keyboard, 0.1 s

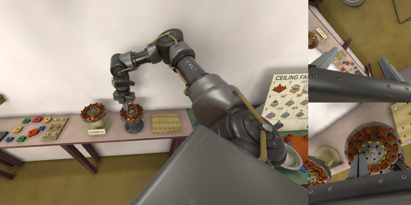R -172 520 505, -6 100 1, 98 6 -20, 2. L -554 193 110, 0 100 0, -69 0 -72, 110. Base. Head -46 43. Camera 691, 0 68 73, 100 0 0

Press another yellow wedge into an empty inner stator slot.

R> a1 f3
